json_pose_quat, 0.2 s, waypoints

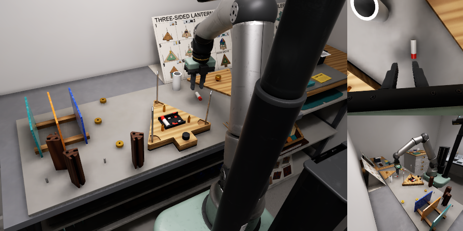R 518 -179 87, 0 0 -100, -16 -99 0, 28. Base. Camera -210 366 660, 66 -40 -63, -48 -88 6
{"arm": {"position": [0.518, -0.179, 0.087], "rotation": [0.000, 0.997, -0.080, 0.001], "gripper": 0.028}, "base": [0.000, 0.000, 0.000]}

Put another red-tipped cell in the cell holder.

{"arm": {"position": [0.530, -0.201, 0.067], "rotation": [0.003, 0.996, -0.091, 0.004]}, "base": [0.000, -0.001, 0.000]}
